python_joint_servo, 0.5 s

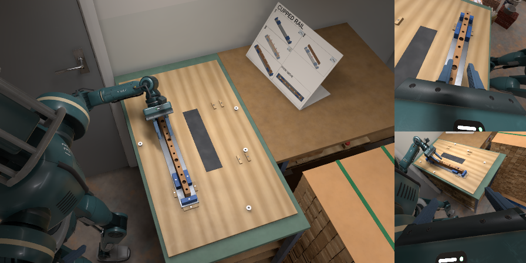R joints 19 67 38 136 -54 92 -3, 275 -240 379, 35 71 -61, 89 -45 0, 110. L joints -16 44 28 113 -84 87 -61, 360 331 102, 32 -71 -63, -92 -40 0, 34. Torso joints 459. Base. Camera 510 -458 1248, -2 58 -82, 100 3 0
right.servo_j([0.330, 1.169, 0.660, 2.372, -0.939, 1.610, -0.049])
right.gripper.move(0.110)
left.servo_j([-0.273, 0.769, 0.492, 1.975, -1.465, 1.519, -1.069])
left.gripper.move(0.034)
torso.move(0.459)
base.move(0.000, 0.000, 0.000)

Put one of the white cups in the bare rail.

right.servo_j([0.331, 1.171, 0.658, 2.372, -0.938, 1.609, -0.049])
left.servo_j([-0.669, 0.445, 0.942, 2.270, -1.477, 1.544, -1.022])
